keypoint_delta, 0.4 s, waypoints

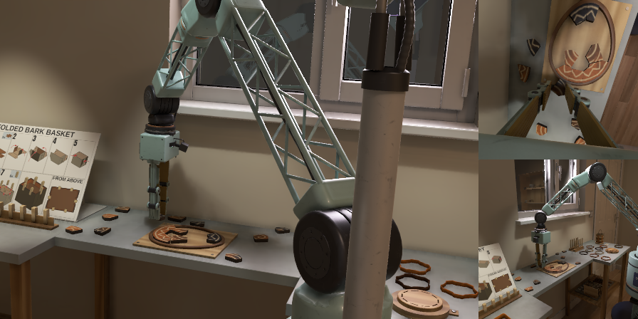R -226 518 1673, -2 100 2, -27 1 -96, 39. Base. Camera 586, 1 21 98, 100 -5 0

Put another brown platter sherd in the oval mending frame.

R588503425503502491507500500 B500500500
